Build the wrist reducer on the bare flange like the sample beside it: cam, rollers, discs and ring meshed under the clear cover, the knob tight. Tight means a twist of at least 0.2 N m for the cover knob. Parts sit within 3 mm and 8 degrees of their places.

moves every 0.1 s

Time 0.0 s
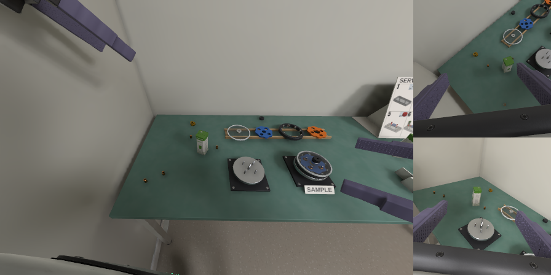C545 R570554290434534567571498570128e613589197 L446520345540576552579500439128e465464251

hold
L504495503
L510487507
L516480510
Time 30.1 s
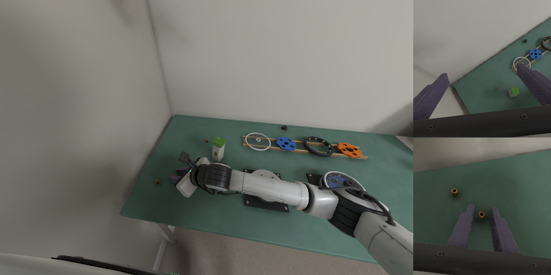C545 R468625324440568542557499582030e580581276 L477480366540576552579500439128e463472271

hold
hold
hold
hold
R500499500500500500497
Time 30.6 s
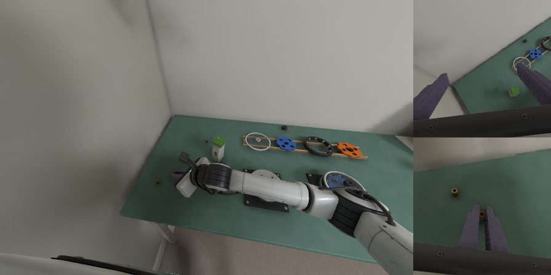C545 R468625324440568542557500582011e581581276 L477480366540576552579500439128e463472271

R500499500500500500497
R500500500500500500497
R500500500500500500497
R501499500500500500497
R506492499500500500497
R514485499500501500497
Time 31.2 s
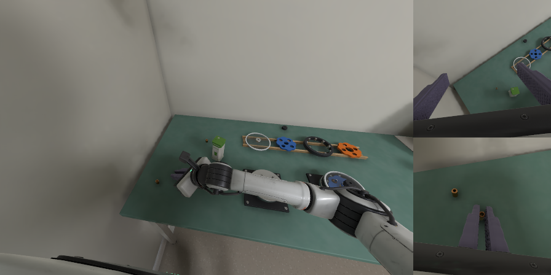C545 R469623324440568542557499582011e582580276 L477480366540576552579500439128e463472271

R528481498500502500497e526488497
R540480498500504501497e536487492
R546481497500505501497e539488486
R547482497500506500497e538488483
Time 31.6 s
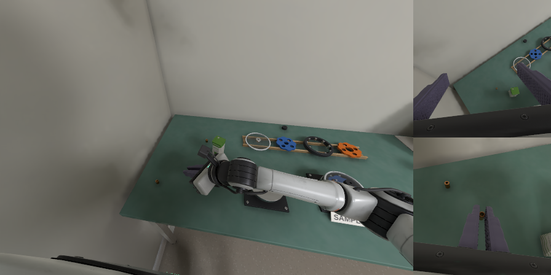C545 R484615323442568545561500579011e596575272 L477480366540576552579500439128e463472271

R548483497500507500497
R549485497500507500497
R549486497499506500497
R549487497499506499497
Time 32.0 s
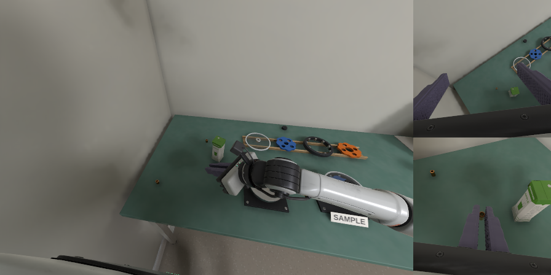C545 R505608321447568551569500572011e612570262 L477480366540576552579500439128e463472271

R550488497500507499500e535479470
R550490497500507500500
R550492497500507500500
R551495497500506500500
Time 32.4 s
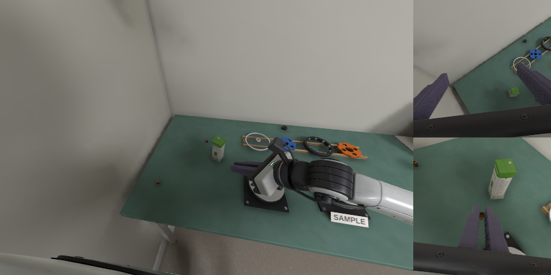C545 R527603320452568556576500565011e626561247 L477480366540576552579500439128e463472271

R550499497500506500500
R547503497500505500500
R537508497
R526510498500501500497
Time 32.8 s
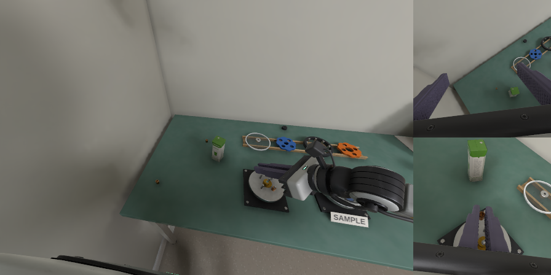C544 R547604319456568559580500560011e634553231 L477480366540576552579500439128e463472271

R513507499500501500497
R504503500
hold
hold
R500499500500500500497
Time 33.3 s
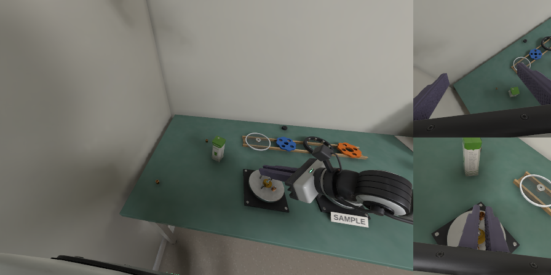C545 R551606319457568560581500559011e635552228 L477480366540576552579500439128e463472271

R500499500500500500497
R500500500500500500497
R500500500500500500497
R500500500500500500497
R500503500500500500497
R499507500500500500497
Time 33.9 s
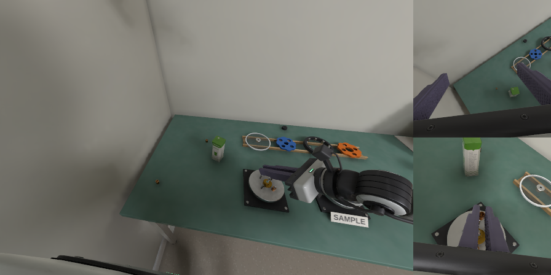C545 R551606319457568560581500559011e635552228 L477480366540576552579500439128e463472271

R499508500499500500497
R499505501
R499503500500500500497
R499501499500500500497
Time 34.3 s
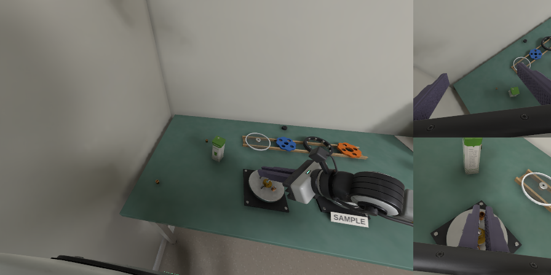C545 R550608319457568559581500559011e634553228 L477480366540576552579500439128e463472271

R500501499
R501501499
R501501500
R501501501500500500497
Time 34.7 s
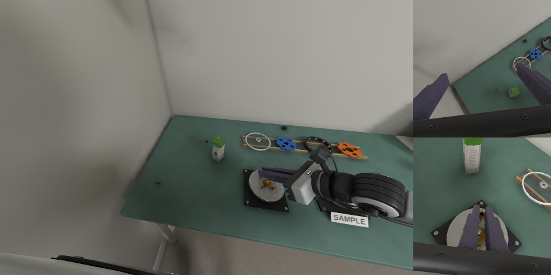C545 R550609318457568559581500559011e635553228 L477480366540576552579500439128e463472271

R500501501500500500497
R500501500500500499497
R500502500500500499497
R500501500500500500497
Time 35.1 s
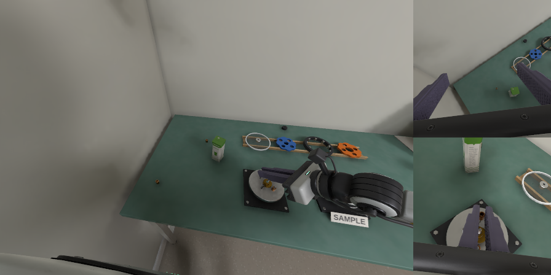C545 R550609319457568559581500559011e634553228 L477480366540576552579500439128e463472271

R500500500500500500497
R500500500500500500497
R500500500500500500497
R500503500500500500497
R500508500500500500497e500499502
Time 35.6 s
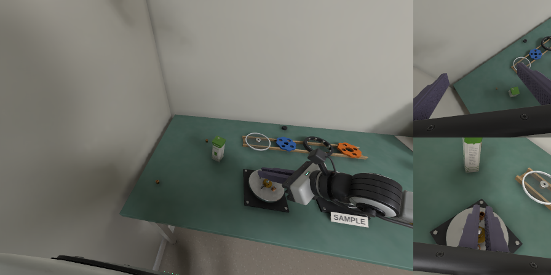C545 R550610319457568559581500559011e634553228 L477480366540576552579500439128e463472271

R500511500
R500512500
R500510500
hold
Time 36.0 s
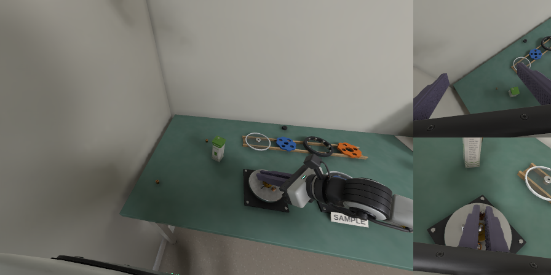C545 R550615319457568559581500559011e634554229 L477480366540576552579500439128e463472271

hold
R500501500500500500500
R500501500500500500497
R500501500500500500497
R500501500500500500506
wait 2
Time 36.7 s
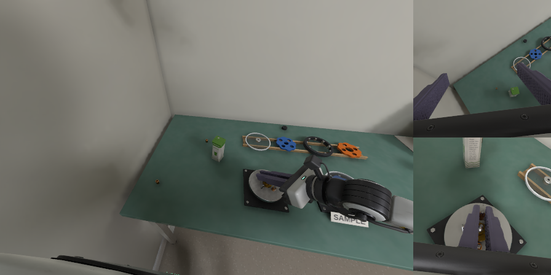C544 R550615319457568560581500559011e634554229 L477480366540576552579500439128e463472271

hold
hold
hold
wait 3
R500487500
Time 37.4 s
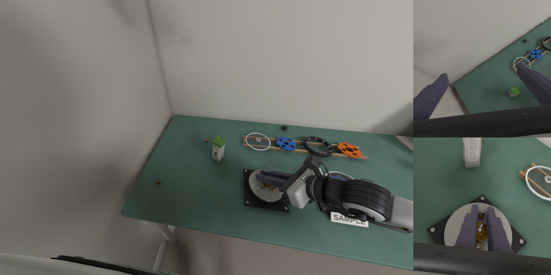C545 R550614318457568559581500559017e634554229 L477480366540576552579500439128e463472271

R497475500500500500513
R485475500500499500500
R470482500500498500500
R457491500500496500500
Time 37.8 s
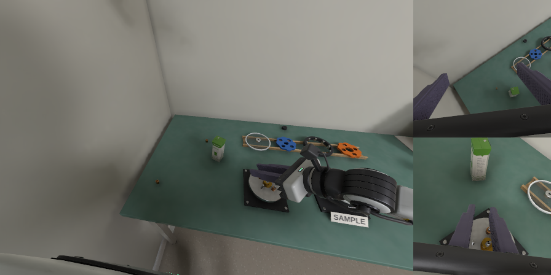C544 R541605318455568558579500561030e633555233 L477480366540576552579500439128e463472271

R449499499500494500500
R445504499500492500500e476522542
R445506499500492500500e473520541
R445506499500492501500e470520538
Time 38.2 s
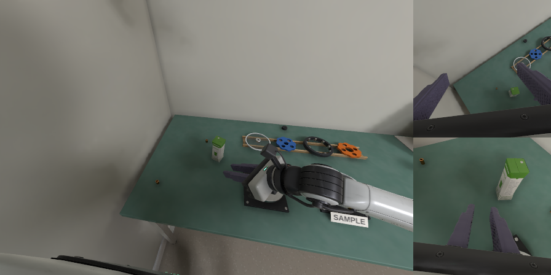C545 R517607318449568553572500570030e623564251 L477480366540576552579500439128e464471271

R446507498500491501500e467518535
R446507498500491500500
R446507498501492500500
R446508498500492501500
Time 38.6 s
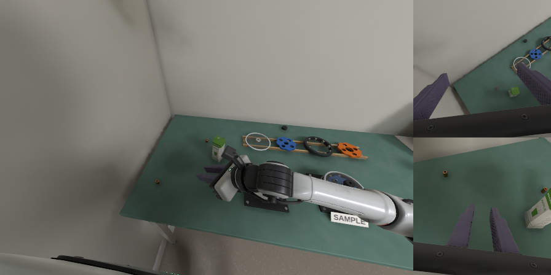C545 R494610317442568546562500578030e607572266 L477480366540576552579500439128e463472271

R446509498500491501500e460510525
R447509498500491500500e459506523
R447509499501492500500e458506520
R447509499500493501500
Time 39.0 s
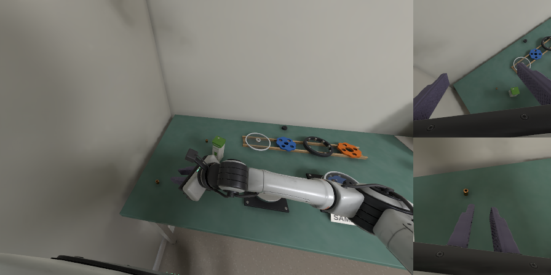C545 R470614316437568538552500585030e588576276 L477480366540576552579500439128e463471271

R450510499500494501500
R459508499500496500500
R471506499500498500500
R485504500
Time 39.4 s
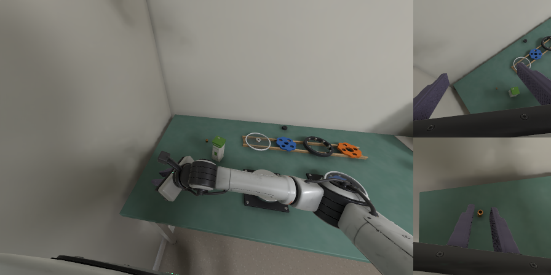C545 R454617316435568535547500588030e572578280 L477480366540576552579500439128e463472271

hold
hold
hold
hold
hold
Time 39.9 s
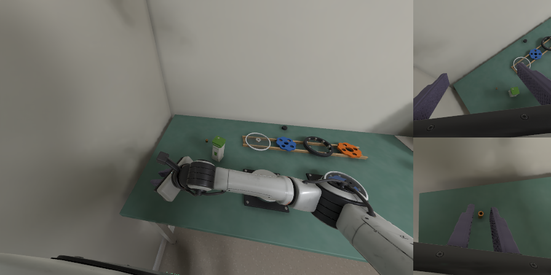C545 R454617316435567535547500588030e571578280 L477480366540576552579500439128e463472271

R494505503
R489510506501500501500
R491514504
R497514501
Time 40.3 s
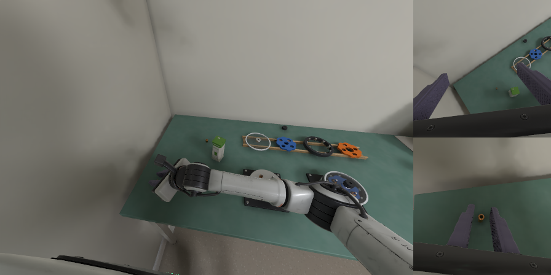C545 R450622318434567535547500588030e569580279 L477480366540576552579500439128e463472271

R500509500
hold
hold
R500500500500500500478
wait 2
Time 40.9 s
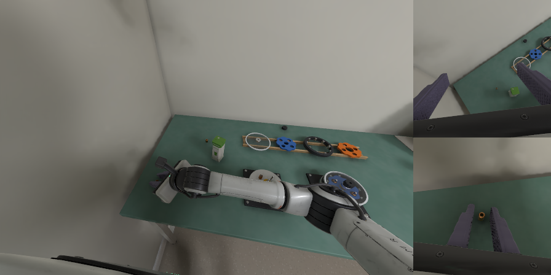C545 R450623318434567535547500588030e568581278 L477480366540576552579500439128e463472271

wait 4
R500500500500500500497
R500500500500500500497
R500500500500500500497
R500500500500500500497
R501499500500500500497
R508492500500500500497
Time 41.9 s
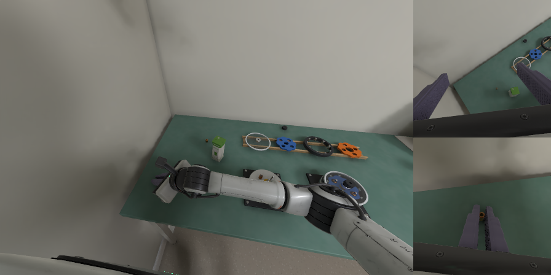C545 R451623318434567535547500588010e568581278 L477480366540576552579500439128e463472271

R517485500500500500497e517489504
R530481500500499500497
R542480500
R549480499
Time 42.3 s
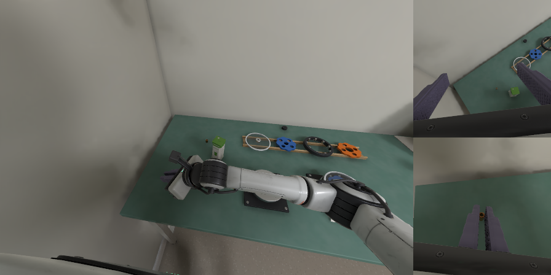C545 R463616318434566535547500588010e581576279 L477480366540576552579500439128e464472271

R550480499499499500500
R550481499499498500497
R550482499e546476484
R550482499500498500500e545475480
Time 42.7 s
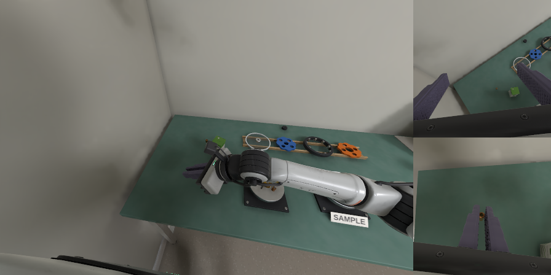C545 R485608317434567534546500589010e602568273 L477480366540576552579500439128e463472271

R550482499500498500497e542475476
R551484500500499500497e540475472
R552484500500499500497e537476468
R552485500500498500497
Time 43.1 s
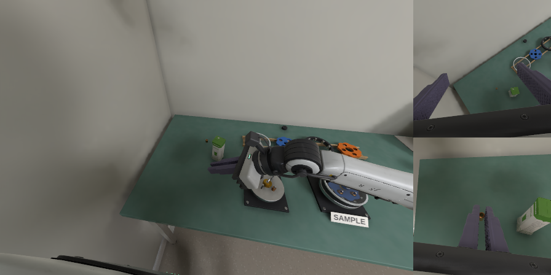C545 R507600317433566533544500590010e620557260 L477480366540576552579500439128e463472271

R551485499
R551486499
R552488500500498499497
R553490500499498499497
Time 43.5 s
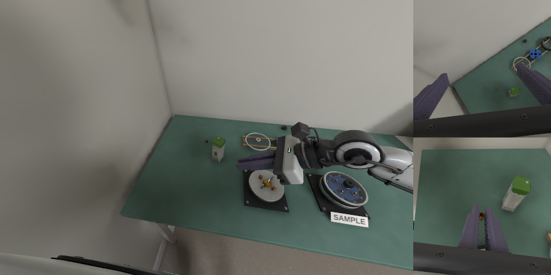C545 R530594317432567532542499591010e631550244 L477480366540576552579500439128e463472271

R552491499499499500497
R553494499500499500497
R551499500500499500497
R540514500500499500497
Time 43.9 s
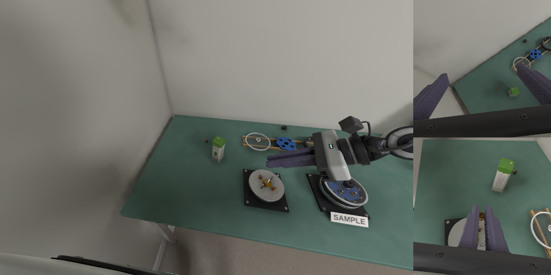C544 R553592316432567530541500591010e635546230 L477480366540576552579500439128e463472271

R526528500500499500497
R513532500500500500497
R504528500500500499497
R500517500500500499497
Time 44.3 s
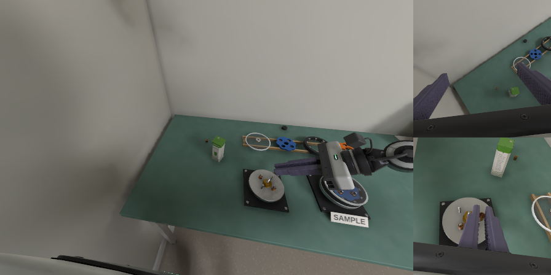C545 R560604316432567530540500592010e635548228 L477480366540576552579500439128e463472271

hold
hold
hold
R501504500
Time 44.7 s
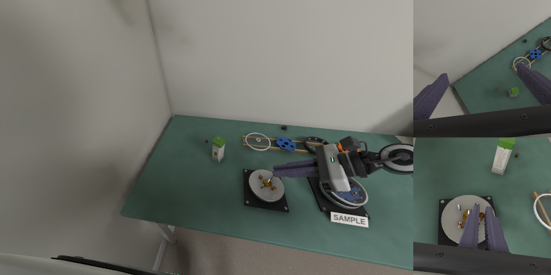C545 R560605316432567530540500592010e635549228 L477480366540576552579500439128e463472271

R501507500
R500507500
R499504500
R500501499
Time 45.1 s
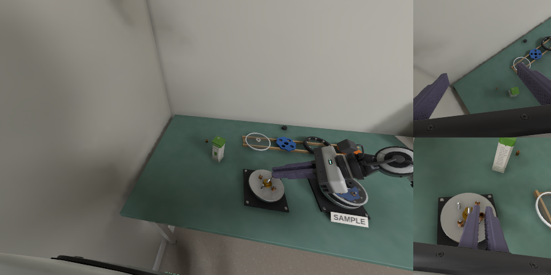C545 R560608316432567530540500592010e635550228 L477480366540576552579500439128e463472271

R501501499
hold
R502501500
R502501501
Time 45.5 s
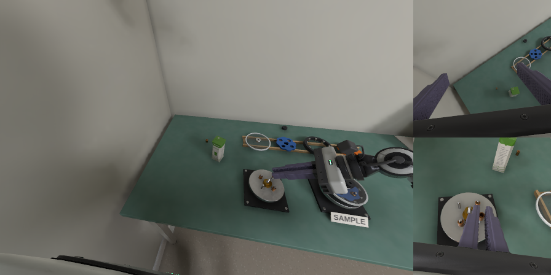C545 R560608316432566530540500592011e635550228 L477480366540576552579500439128e464472271

R501501501
R501501501
R501502500
R501501500500500500497
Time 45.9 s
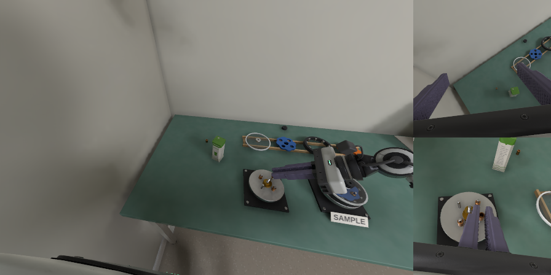C545 R560608316432567530540500592010e635550228 L477480366540576552579500439128e464472271

R501501500500500500497
R501500500500500499497
R501500500500501499497
hold
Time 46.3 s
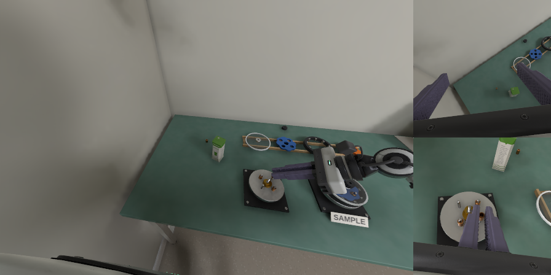C545 R560609316432567530541500591010e635550228 L477480366540576552579500439128e464472271

R501500500500500500497
R501500500500500500497
R501500500500500500497
R501500500500500500497
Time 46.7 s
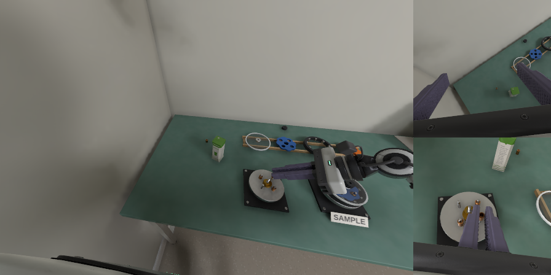C545 R560609316432567530540500592010e635550228 L477480366540576552579500439128e464472271

R501500500500500500497
R501501500500500499497
R501505500500500499497
R501510500
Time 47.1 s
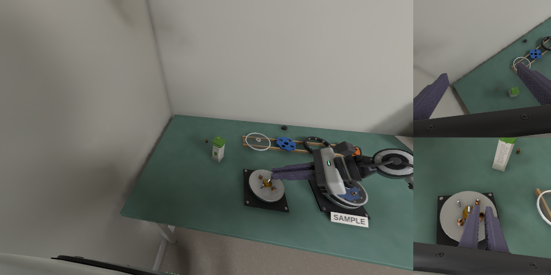C544 R560610316432567530540500592010e635550228 L477480366540576552579500439128e464472271

R501513500
R501513500
R501508500
hold
